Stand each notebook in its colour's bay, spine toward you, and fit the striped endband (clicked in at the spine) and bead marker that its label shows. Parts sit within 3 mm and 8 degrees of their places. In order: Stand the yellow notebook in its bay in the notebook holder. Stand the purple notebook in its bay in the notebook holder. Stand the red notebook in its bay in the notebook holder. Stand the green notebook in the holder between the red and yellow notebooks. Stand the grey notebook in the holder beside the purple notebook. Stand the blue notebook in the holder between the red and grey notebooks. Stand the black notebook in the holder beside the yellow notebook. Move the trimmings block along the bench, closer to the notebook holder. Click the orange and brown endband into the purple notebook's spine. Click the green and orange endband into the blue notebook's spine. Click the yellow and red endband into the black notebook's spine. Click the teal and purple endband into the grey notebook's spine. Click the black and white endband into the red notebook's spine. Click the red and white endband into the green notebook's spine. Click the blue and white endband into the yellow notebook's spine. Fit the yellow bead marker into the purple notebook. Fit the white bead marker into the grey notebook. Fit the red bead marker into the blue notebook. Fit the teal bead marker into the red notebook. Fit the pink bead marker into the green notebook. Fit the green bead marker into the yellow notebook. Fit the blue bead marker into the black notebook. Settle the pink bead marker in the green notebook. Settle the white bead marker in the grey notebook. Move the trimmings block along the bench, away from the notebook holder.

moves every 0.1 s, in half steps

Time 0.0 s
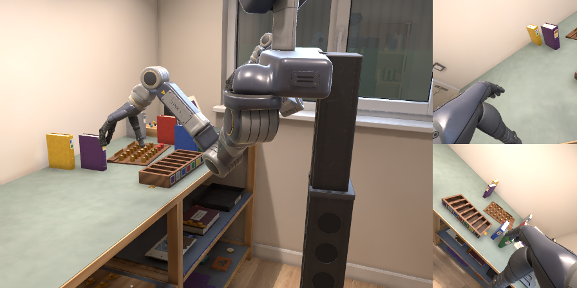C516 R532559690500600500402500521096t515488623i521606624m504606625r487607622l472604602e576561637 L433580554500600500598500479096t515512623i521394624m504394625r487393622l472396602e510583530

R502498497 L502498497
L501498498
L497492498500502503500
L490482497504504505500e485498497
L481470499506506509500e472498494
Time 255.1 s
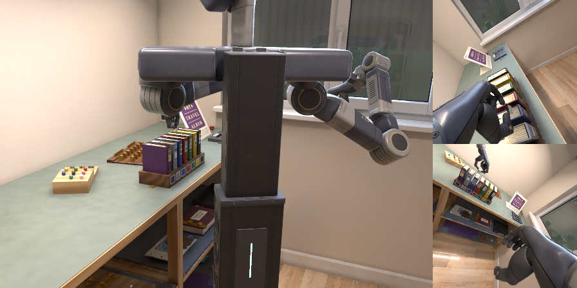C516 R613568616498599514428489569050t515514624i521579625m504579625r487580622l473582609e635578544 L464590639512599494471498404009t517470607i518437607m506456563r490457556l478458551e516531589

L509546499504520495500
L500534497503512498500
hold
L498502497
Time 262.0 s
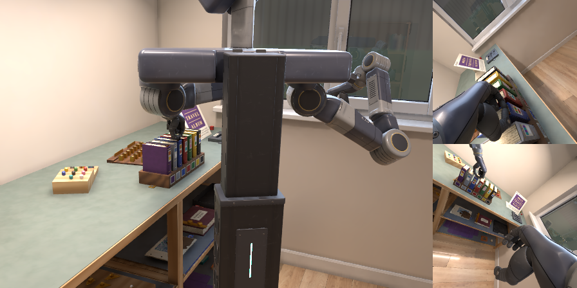C516 R613568616498599514428489569050t515514624i521579625m504579625r487580622l473582609e636578544 L467601639500600500461500408000t517460607i519448608m506456574r490460566l478461560e521539585

L498514497t500499498i500503498m500500498r500500498l500499498
L498520497t502492495i502509495m500500497r500500497
L498520497t503485491i503514491m500500497l501500497
L496518495498500501500t503483490i503515491m500500497r500500497l501499498
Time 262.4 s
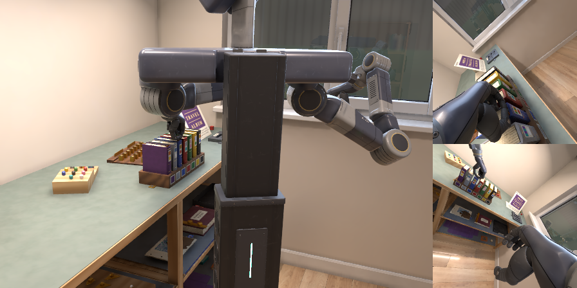C516 R613568616498599514428489569050t515514624i521579625m504579625r487580622l473582609e636578544 L467602639500600501461501408000t518460605i520450606m507456571r490460564l478460557e521540586

Lm500500497r500500497l501499498
Lm500500497l501499498
Lr500500498l500500498
L491510494497494502500t502486493i502511493
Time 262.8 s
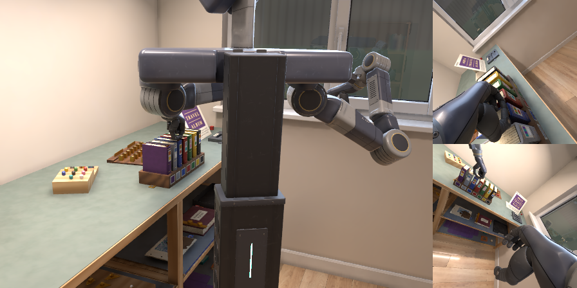C516 R613568616498599514428489569050t515514624i521579625m504579625r487580622l473582609e636578544 L467602639500600501461501408000t518460605i520450606m507456568r490460561l479460555e521540586

L484496495497486502500t501497499i500499499m500500502r500500502l501500502e502492496
L463490497498476501500t500510501i498487501m500499504r500501503l500500503e494490505
L444492501500468500500t500514501i498484501r500500502l500500503e482492516
L430496502500464500500t500513503i498486502m500500502r500500502e481498521
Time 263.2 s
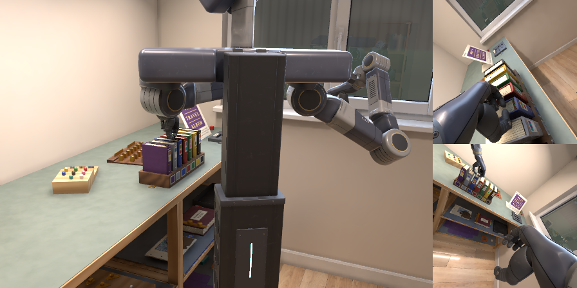C516 R613568616498599513428489569050t515514624i521579625m504579625r487580622l473582609e636578544 L460601639500600499477499403004t518467606i518440607m507455571r490461563l479460557e519538587

L428498503500464500500t500507501m499500502r500500502l500500502e473502524
L428500503501464502500m500501503e477502522
L428500503501462502500r500500502l500501501e477506519
L429498505501462502500r500499501e471502521
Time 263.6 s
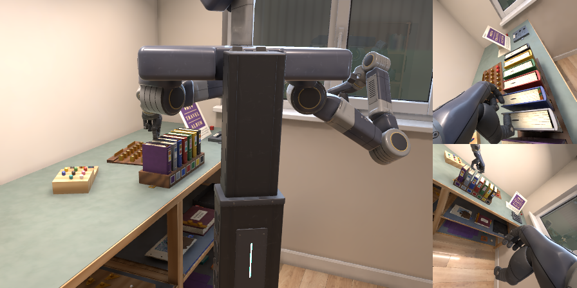C516 R613568616498599514428489569050t515514624i521579625m504579625r487580622l473582609e635578544 L444600641500600500505500400014t518473607i517433608m506456574r490461565l478460559e514539592

L428500503500462500500l500501501e469500522
L428498503500462500500
L428500503501464502500
L428498503501464502500
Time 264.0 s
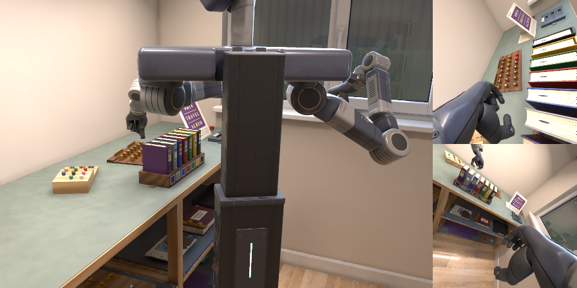C516 R613568616498599514428489569050t515514624i521579625m504579625r487580622l473582609e635578544 L429600642500600500533499406014t518473607i517433608m507456574r490460566l478461560e507539597

L426498504500462500500e467498519
L425500503500462500500
L425500503501464502500
L425500503501464502500
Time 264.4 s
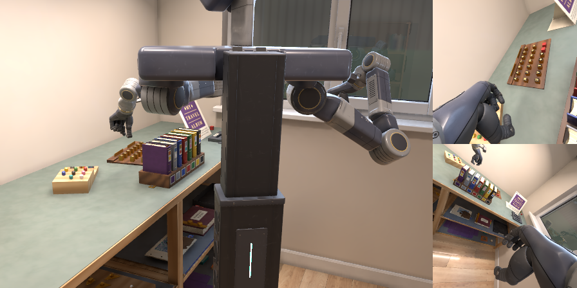C516 R613568616498599514428489569050t515514624i521579625m504579625r487580622l473582609e635578544 L412600643500600500558499419014t518473607i517433608m507456574r490460566l478461560e499540602

L426498504501462502500e459506518
L428498503500462500500e456504517
L428500503500462500500e455508516
L428500503501462502500
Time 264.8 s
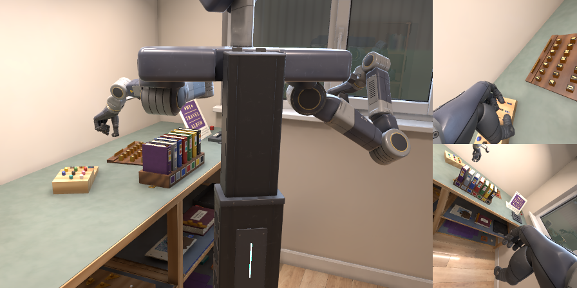C516 R613568616498599514428489569050t515514624i521579625m504579625r487580622l473582609e635578544 L397600644501600499579499439014t518473607i517433608m507456574r490460566l478461560e489541605

L431504504501462502500
L432510502501462502500
L435514503501462502500
L438522503500462500500
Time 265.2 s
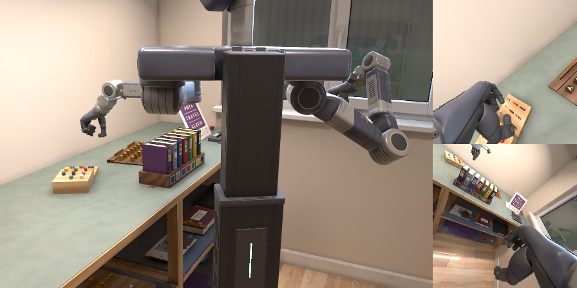C516 R613568616498599514428489569050t515514624i521579625m504579625r487580622l473582609e635578544 L382602646500600500593500463014t518473607i517433608m507456574r490460566l478461560e478547608

L442532502500462500500e441532504
L447546502503462500500
L452560503503464500500
L463576500501464502500
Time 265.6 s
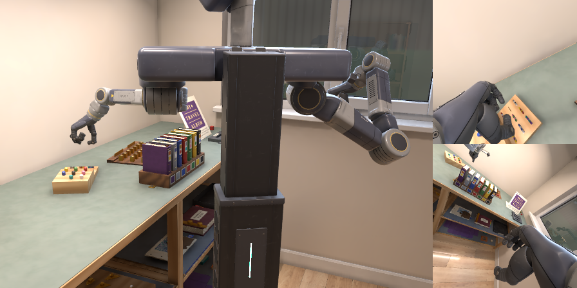C516 R613568616498599514428489569050t515514624i521579625m504579625r487580622l473582609e635578544 L370612647500600500600500491014t518473607i517433608m507456574r490460566l478461560e466556607

L473590500501466502500
L484584499503474500500
L496566498502482499500e471526487
L502538499500490500500
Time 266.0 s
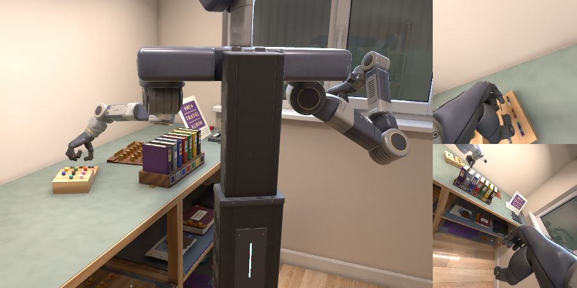C516 R612568616498599514428489569050t515514624i521579625m504579625r487580622l473582609e635578544 L366630647500600500599500511014t518473607i517433608m507456574r490460566l478461560e456566604

hold
L500500497
L499498498
hold
hold
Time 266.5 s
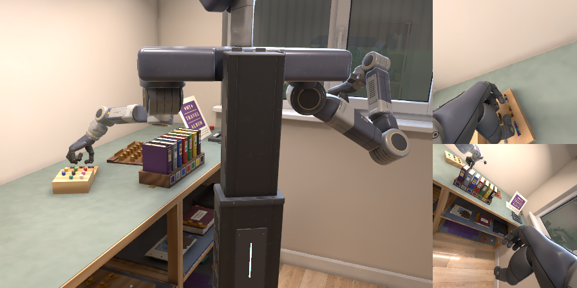C516 R613568616498599514428489569050t515514624i521579625m504579625r487580622l473582609e635578544 L367632647500600499599500512014t518473607i517433608m507456574r490460566l478461560e456567603

hold
hold
L502498499
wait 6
L499504498
